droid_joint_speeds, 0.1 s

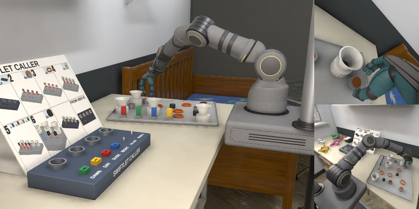R joints -1 63 -50 73 74 33 -40, 596 -282 58, 0 0 -100, 86 -51 0, 46, tips 13 10 105, 20 69 106, 5 69 105. Torso joints 532. Base. Camera 67 1205 395, 30 -92 -24, -95 -31 1

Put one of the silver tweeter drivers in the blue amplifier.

[0.08, 0.11, 0.03, -0.15, 0.01, 0.00, 0.03, 0.43, 0.000, 0.000, 0.000, 0.000, 0.000, 0.000, 0.000, 0.000, 0.000, 0.000, 0.000, 0.000, 0.00]
